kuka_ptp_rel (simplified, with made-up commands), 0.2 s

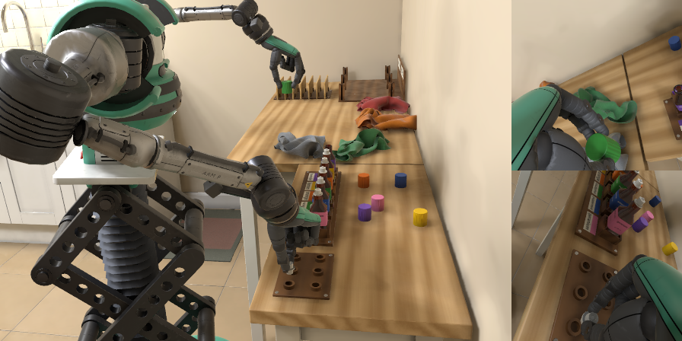R joints 85 101 -115 129 99 -31 -49, 301 -282 56, 0 0 -100, 51 86 0, 1, tips 15 35 125, 16 59 126, 7 44 65, -10 40 58, -21 40 53. L joints 76 100 -67 135 72 -61 42, 406 330 250, -1 -1 -100, -100 0 1, 22, tips 15 -27 125, 23 -63 126, 6 -65 125, -10 -42 58, -22 -41 52. Torso joints 264. Camera 199 -1050 524, 7 93 -35, 99 -10 -7

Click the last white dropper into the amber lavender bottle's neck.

R: PTP_REL {A1 1.14, A2 -1.52, A3 4.83, A4 4.11, A5 -4.51, A6 -3.64, A7 10.65}
R: GRIP(0.0)
R: SET_middle({middle_x 0.0, middle_y 1.1, middle_z -0.4})
R: SET_ring({ring_x -0.8, ring_y 1.5, ring_z -0.9})
R: SET_little({little_x -0.5, little_y 0.9, little_z -1.0})
L: PTP_REL {A1 -0.03, A2 -0.22, A3 0.00, A4 -0.15, A5 -0.06, A6 -0.09, A7 0.02}
L: GRIP(7.2)
